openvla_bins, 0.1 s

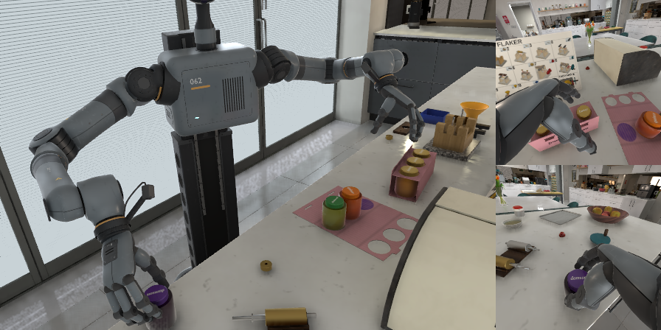R -167 244 706, 56 75 34, -8 46 -89, 54, tips 17 11 124, 27 82 125, 6 81 125, -16 82 121. L 408 -91 1075, -25 97 4, -80 -23 55, 90, tips 17 7 124, 28 -100 125, 6 -100 125, -17 -99 121. Base. Camera 587, -5 -89 -45

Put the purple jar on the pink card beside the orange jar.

128 131 130 128 128 128 138 128 121 128 129 130 128 128 129 127 127 126 128 128 128 128 128 128 128 239 128 128 128 128 128 128 128 128 128 128 128 128 128 128 128
